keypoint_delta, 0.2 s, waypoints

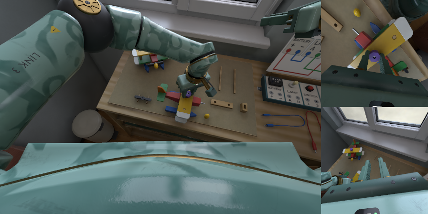R 321 238 388, -35 57 74, 90 0 43, 24. L 120 492 287, 0 100 0, -95 0 -32, 29. Base. Camera 1419, 0 91 41, 100 0 0

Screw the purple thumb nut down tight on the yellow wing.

R501501501499499501499499501 L499507500509501507492501494 B500500500
